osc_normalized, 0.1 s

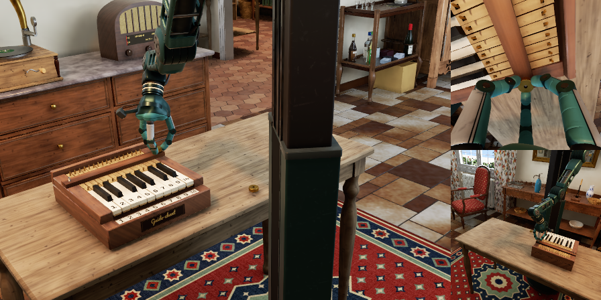R 224 -376 113, 0 -1 -100, -19 -98 1, 21, tips 0 -18 152, 16 9 151, -16 9 151. Base. Camera 92 971 680, -5 -92 -40, -100 6 -3

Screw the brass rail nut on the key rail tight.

[0.000, 0.000, 0.000, 0.004, -0.003, -0.218, 0.92, 0.000, 0.013, -0.009, -0.013, -0.007, -0.013, 0.013, -0.010, -0.013, 0.000, 0.000, 0.000]
